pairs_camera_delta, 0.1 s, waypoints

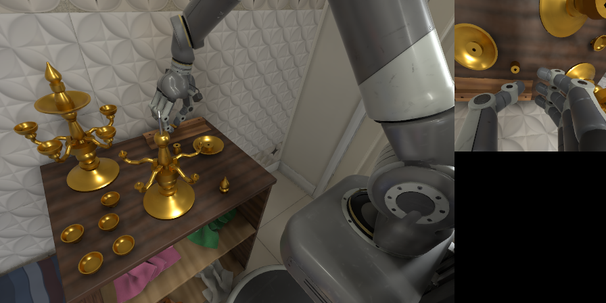R -186 -102 743, -30 75 59, -69 25 -68, 20, tips 0 -23 176, 30 21 178, 0 20 178, -30 21 178. Base. Camera 571, 8 -77 -63

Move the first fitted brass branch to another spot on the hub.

position x=+16 y=+5 z=-27 rotation rx=+0.9 ry=-1.7 rz=-0.5 grip=+1 thumb thumb_x=+0 thumb_y=+0 thumb_z=+0 index index_x=+0 index_y=+0 index_z=+0 middle middle_x=+0 middle_y=-1 middle_z=+0 ring ring_x=+0 ring_y=+0 ring_z=+0 | base forward=+1 left=+0 turn_left=+0.0
